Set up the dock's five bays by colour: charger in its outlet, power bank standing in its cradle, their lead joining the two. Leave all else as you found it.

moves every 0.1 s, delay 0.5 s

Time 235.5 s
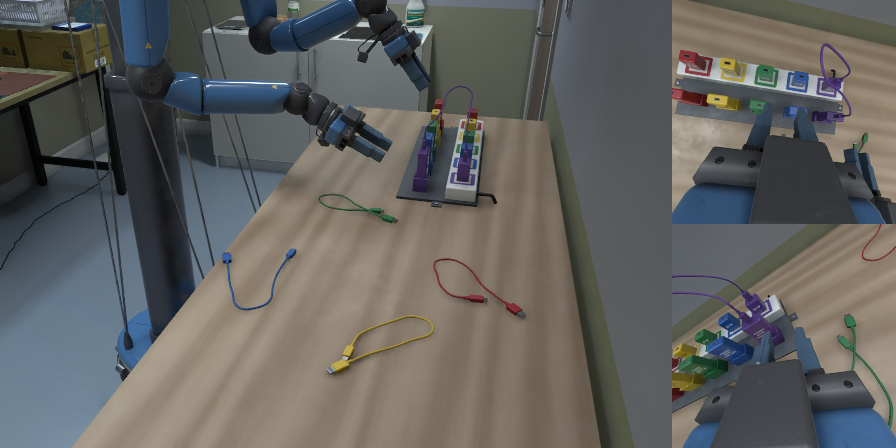C529 R529632571583549473454531417033e405588566 L556606618558580485475500403034e456586664

R484507478514508508500
R484507478515507508500
R484506478515507508500
R485505479514507508500
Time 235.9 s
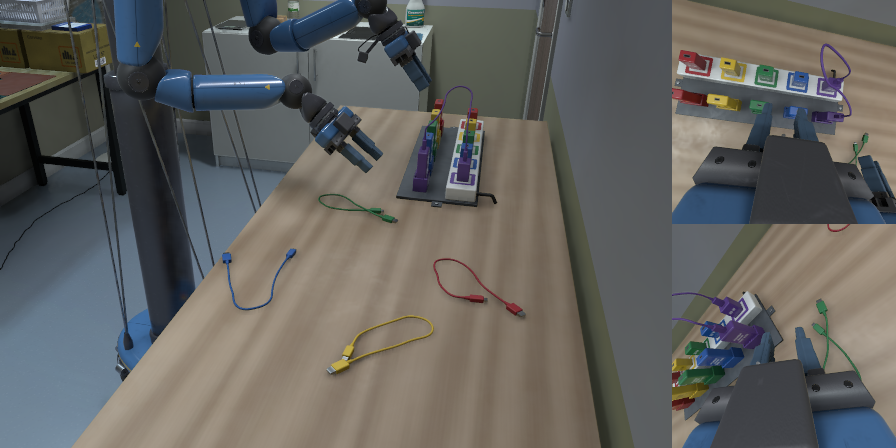C529 R522635562572565476441541431033e400587567 L556606618558580485475500403034e456586664

R485506479514507508500
R485506478515507508500
R484506478515507507500
R484505478515507507500
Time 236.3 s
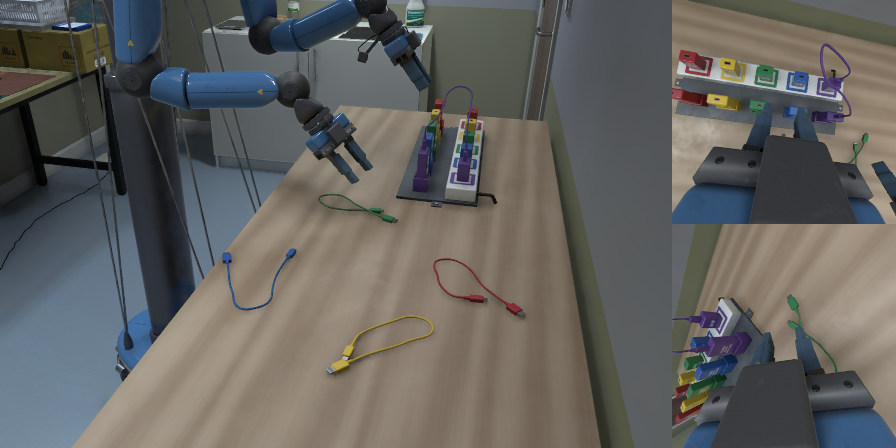C529 R515638552561578485428546448033e400587570 L556606618558580485475500403034e456586664

R483506478515506508500
R484506478515506508500
R484505479515506507500
R483504479515506507500
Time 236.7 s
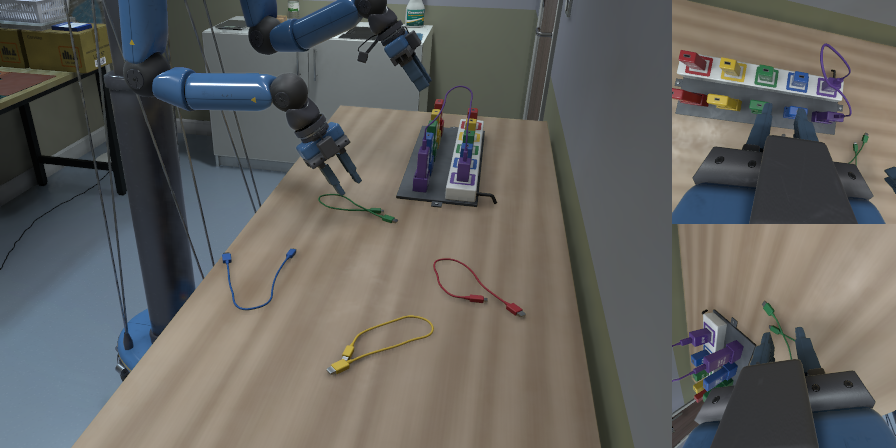C529 R508641542551586498418547467033e404588572 L556606618558580485475500403034e456586664

R483504479516506508500
R483504479516505508500
R483504479515505507500
R484504480515506507500
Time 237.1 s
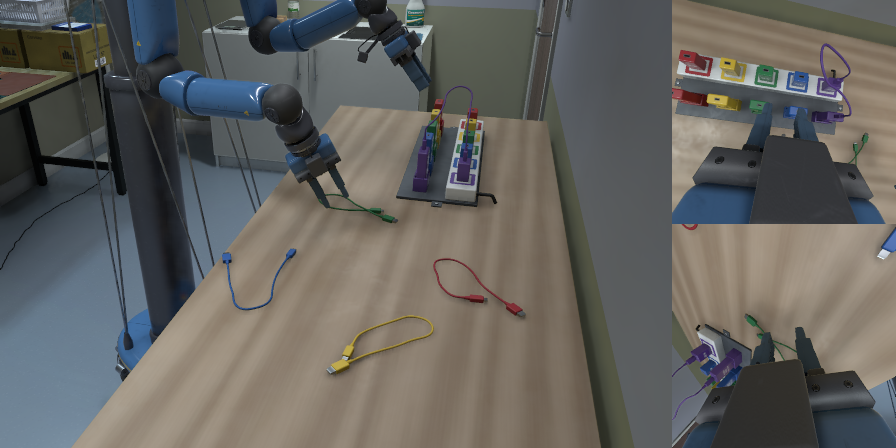C529 R502643534542590513412544483033e410588571 L556606618558580485475500403034e456586664

R485504481515506507500
R485504481516505507500
R486504482516505507500
R487505483515505507500
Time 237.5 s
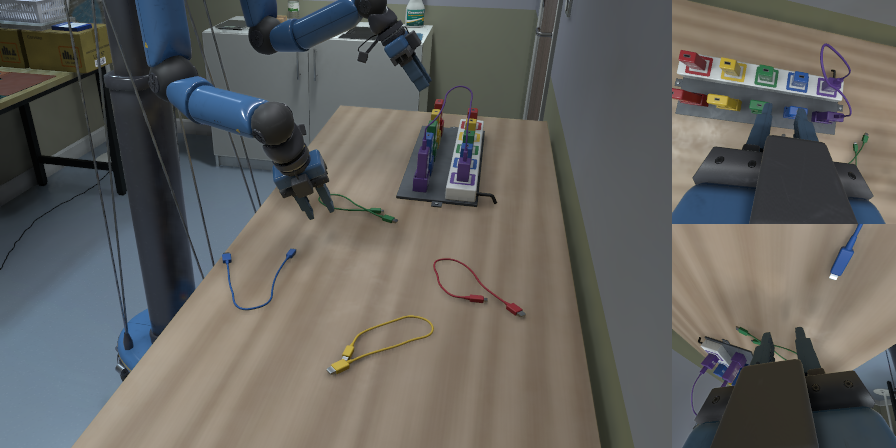C529 R493645523533588534406535503033e420588562 L556606618558580485475500403034e456586664

R489506485515505507500
R490506487515506507500
R492505490514505506500
R494505492511504505500
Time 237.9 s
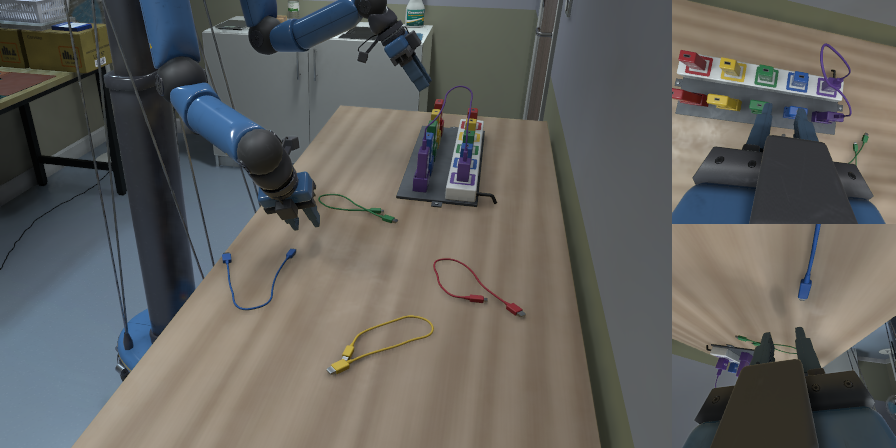C529 R487647515528580552404522518033e427585549 L556606618558580485475500403034e456586664

R495504495508503504500
R497502498505502503500
hold
hold
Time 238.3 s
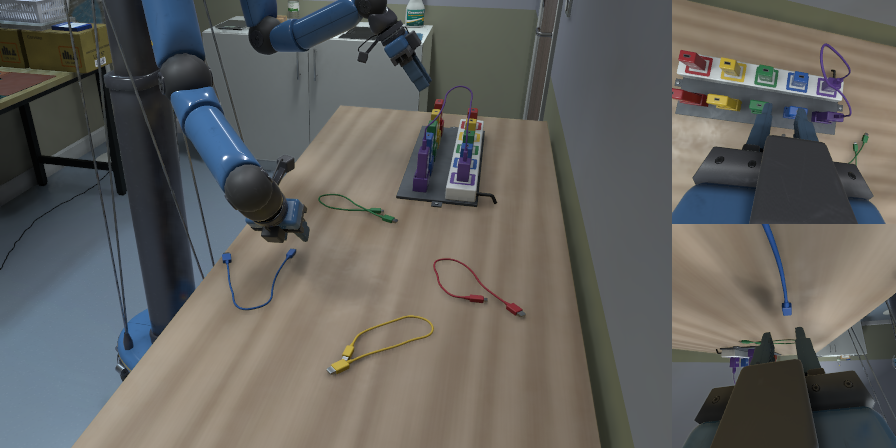C529 R482649509526569568405507529033e432580535 L556606618558580485475500403034e456586664

hold
R499504501
R499509501
R499512500
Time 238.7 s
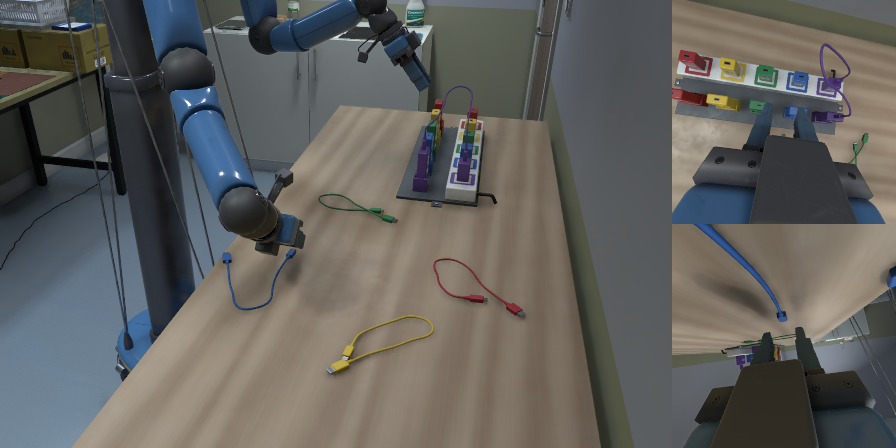C529 R481651507525564573406500533033e434576528 L556606618558580485475500403034e456586664

R499513499
R500510500
R500505500
hold
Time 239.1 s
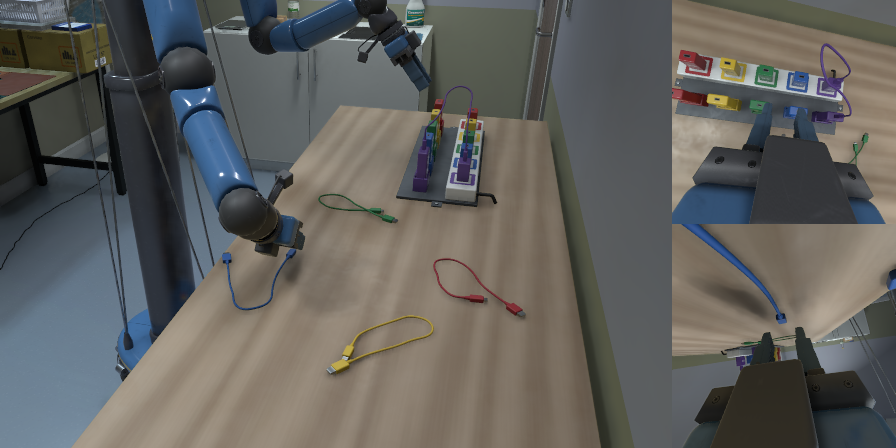C529 R481652508525564573405500533033e435576527 L556606618558580485475500403034e456586664

hold
hold
R500501500500500500468
hold
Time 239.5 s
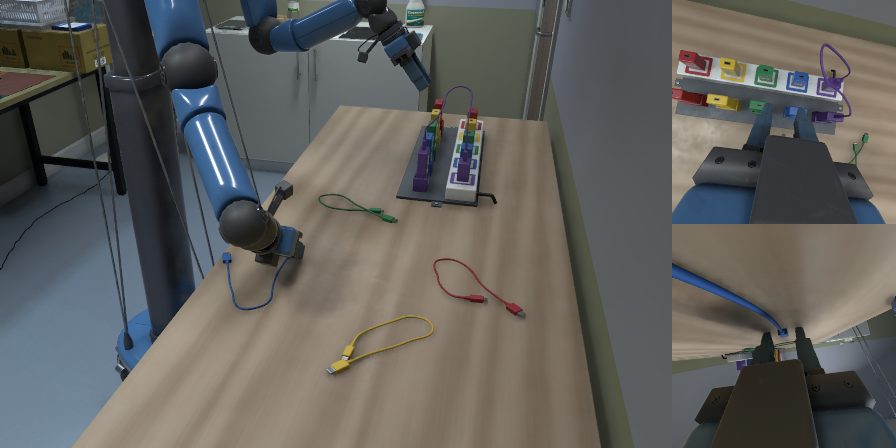C529 R481657507525564573405500533033e437573523 L556606618558580485475500403034e456586664

hold
hold
R500501500499500500500
hold
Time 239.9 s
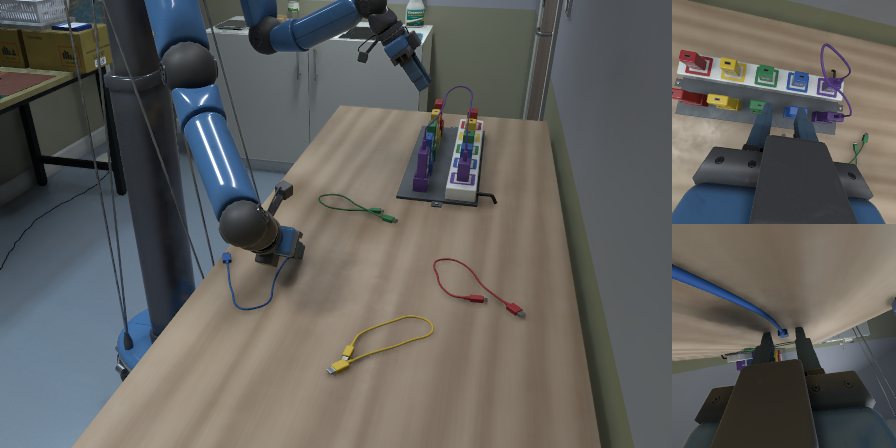C529 R481657507525564573405500533033e437573523 L556606618558580485475500403034e456586664

hold
hold
hold
hold
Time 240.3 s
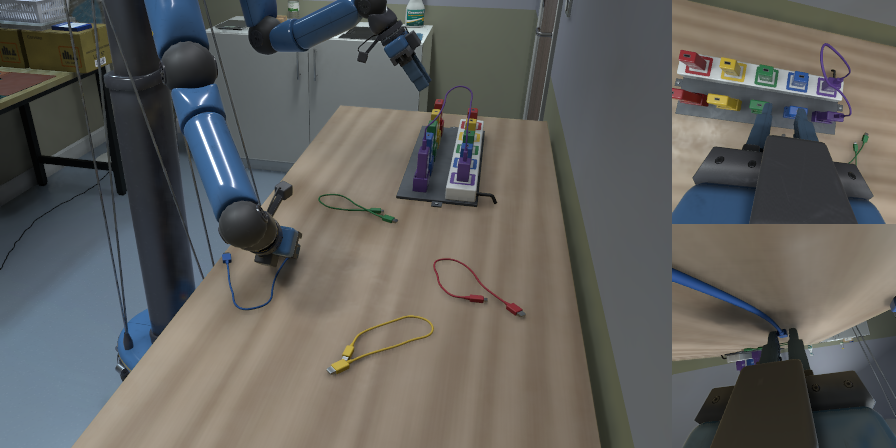C529 R480657507525564573405500533012e437573523 L556606618558580485475500403034e456586664

R501499500 L496502498500501500506
R501496501499499500500 L490504496
R501491502498497498500 L482507494500502500500
R501487503496495497500 L474510492500502500500
R503484505494493495500 L467513489500503500500
R504483508492490493500 L463514487500504500500
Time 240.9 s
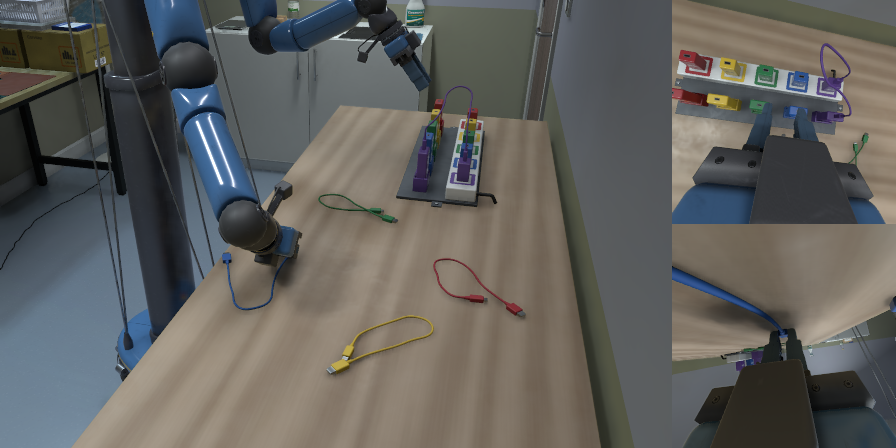C529 R481656507525564572405500533012e436573524 L555607618558580485475500403034e455586664

R505483511490489493500 L462515487501504501500
R507483512490488492500 L462516487500504501500
R508482514490488492500 L462516486500504501500
R509481515490488492500 L463516487500504500500
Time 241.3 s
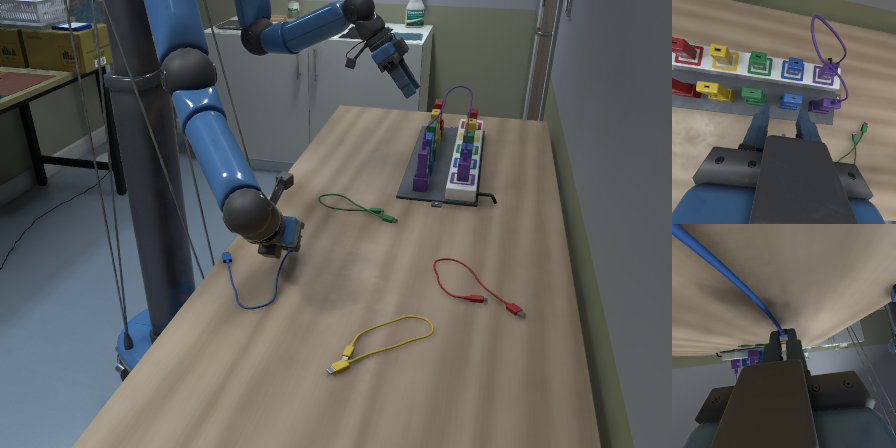C529 R482651508523568570403506525012e434578532 L545611614558580483471500404040e448588667

R510480517490488492500 L466514488500504500500
R510480518490488492500 L471512491500504501500
R510479518490488491500 L479508493
R511478518490488491500 L488505495500502501500
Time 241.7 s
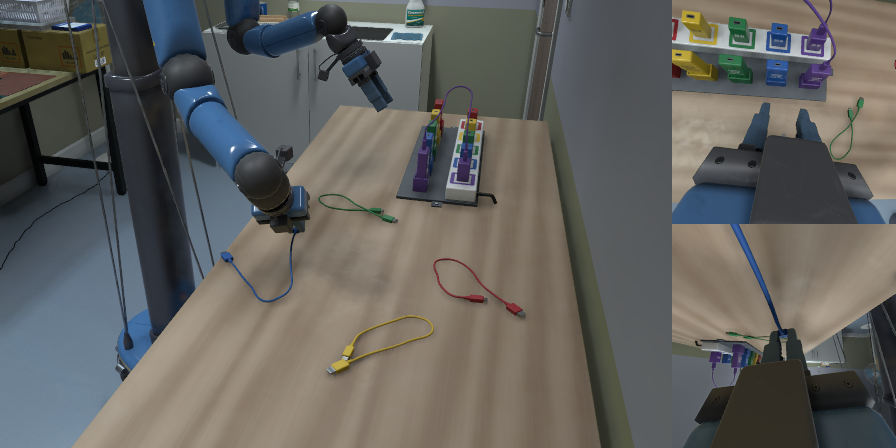C529 R484644514519576562402520505012e430583543 L527618608556581480466501406040e439588674

R511478519490488492500 L494502498
R511477520490488492500
R512476521490488491500 L500500500
R512476521490488491500
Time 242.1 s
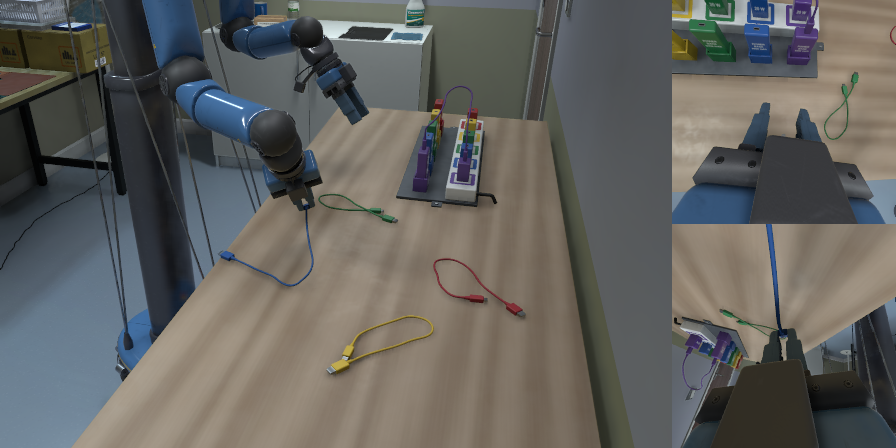C529 R489634521519583552407532483012e427586553 L515623603555581477461501408040e435588679

R511476521490488491500
R511476522490488492500
R511476522490488492500
R511476523491488491500
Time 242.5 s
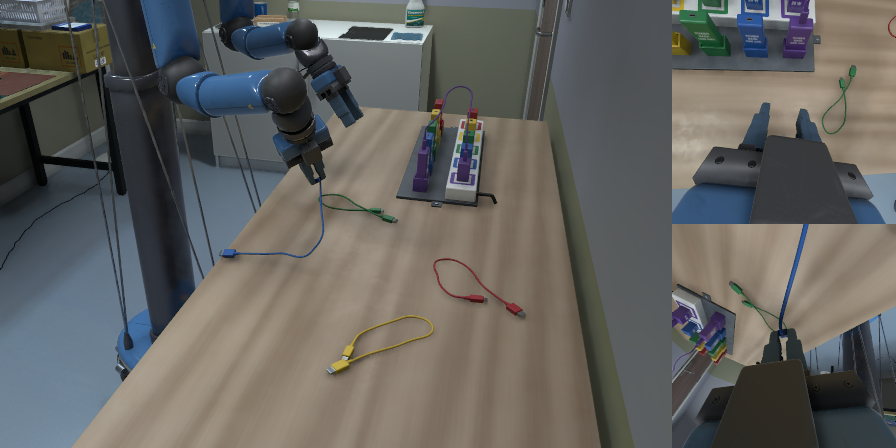C529 R494624530521588542417539461012e424587559 L513624602554581477460500408040e434588680

R511476523491488491500
R511475524490488491500
R511475525490488491500
R510476525491488491500
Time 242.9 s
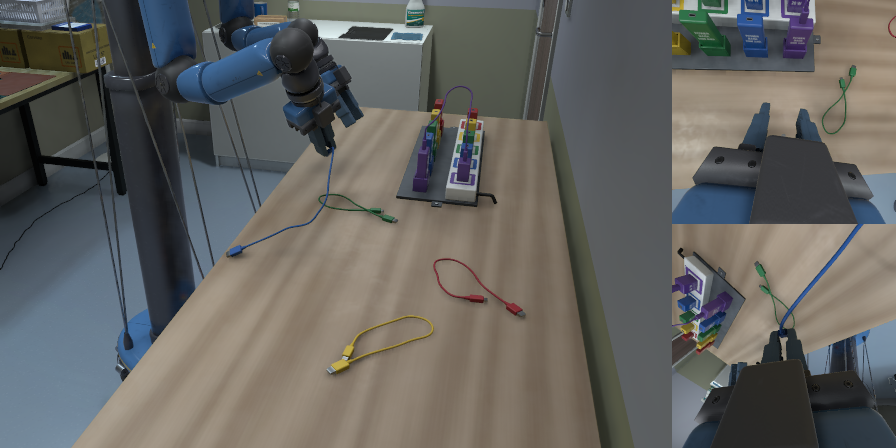C529 R498615539525591533429540442012e422588563 L513624603554581477460500408040e434588680

R509477526491488491500
R509478527491488491500
R509478528491487491500
R509479528490487491500
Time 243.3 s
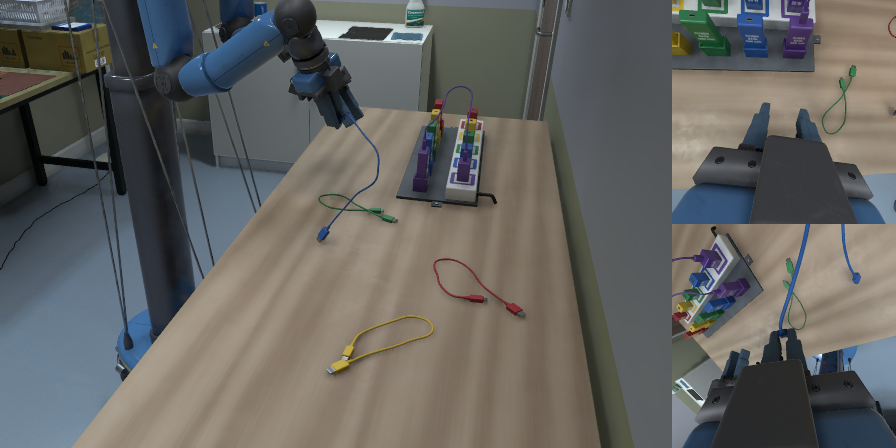C529 R504602551533591523450538422012e420588566 L513624602554581477460500408040e434588680

R508480529491488491500
R507480530491488491500
R507481530491487491500
R507482531491487491500
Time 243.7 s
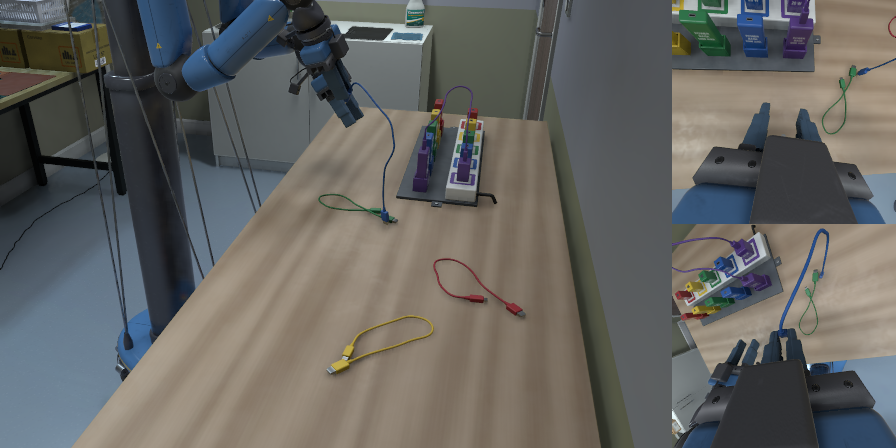C529 R508592563542589517470531410012e420588567 L513624602554581477460500408040e434588680

R506482531491487491500
R505482531491487491500
R504485528492489492500
R503488524494491493500
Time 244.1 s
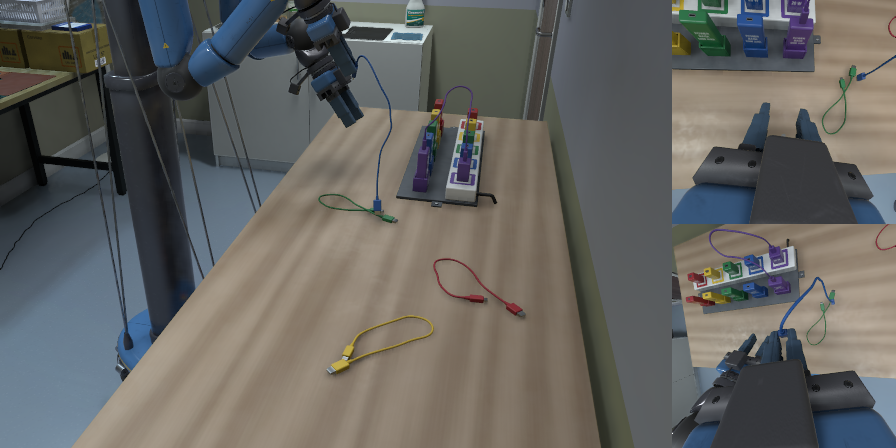C529 R510585574550585513489521403012e421588568 L513624602554581477460500408040e434588680

R502491517496493495500
R501494510497495497500
R501497504
hold
